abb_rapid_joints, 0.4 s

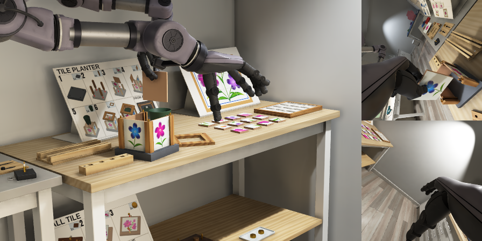R joints -46 17 132 14 -27 -17, 299 -290 273, 39 -7 -92, 86 39 33, 96, tips 15 -12 123, 26 105 124, 5 106 125, -16 106 122, -40 102 103. L joints -16 56 103 98 -96 -142, 260 397 252, 18 -37 -91, 82 57 -7, 0, tips 15 -39 124, 21 -54 125, 5 -53 126, -12 -43 56, -28 -40 51. Torso joints 788. Base. Camera -109 -1420 494, 24 95 -21, 97 -25 -3
T_ROB_R: MoveAbsJ [-45.6,16.7,131.8,13.6,-27.3,-16.8], vmax, fine, tool0;
T_ROB_R: g_MoveTo 96.0;
T_ROB_R: Set_thumb [15.0,-12.1,123.1];
T_ROB_R: Set_index [25.9,105.5,124.4];
T_ROB_R: Set_middle [5.0,106.4,125.3];
T_ROB_R: Set_ring [-16.1,106.2,121.7];
T_ROB_R: Set_little [-39.7,102.1,103.2];
T_ROB_L: MoveAbsJ [-16.5,55.7,103.4,97.6,-96.3,-142.4], vmax, fine, tool0;
T_ROB_L: g_MoveTo 0.0;
T_ROB_L: Set_thumb [14.8,-39.1,124.1];
T_ROB_L: Set_index [21.0,-54.0,124.9];
T_ROB_L: Set_middle [5.0,-52.5,125.6];
T_ROB_L: Set_ring [-11.8,-43.0,55.6];
T_ROB_L: Set_little [-27.8,-40.3,50.8];
Set_torso [788.4];
Set_base [0.0,0.0,0.0];

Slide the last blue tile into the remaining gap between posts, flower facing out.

T_ROB_R: MoveAbsJ [-45.5,16.6,131.8,13.6,-27.3,-16.9], vmax, fine, tool0;
T_ROB_R: Set_thumb [15.0,-12.0,123.1];
T_ROB_R: Set_index [25.9,105.4,124.4];
T_ROB_R: Set_middle [5.0,106.3,125.3];
T_ROB_R: Set_ring [-16.1,106.2,121.8];
T_ROB_R: Set_little [-39.7,102.0,103.2];
T_ROB_L: MoveAbsJ [-15.0,51.6,100.8,93.7,-98.5,-143.9], vmax, fine, tool0;
T_ROB_L: Set_thumb [19.8,-71.2,108.1];
T_ROB_L: Set_index [20.1,-36.2,116.1];
T_ROB_L: Set_middle [5.0,-34.9,115.3];
T_ROB_L: Set_ring [-11.7,-43.2,55.6];
T_ROB_L: Set_little [-27.6,-40.5,50.9];
Set_base [0.2,0.4,0.0];
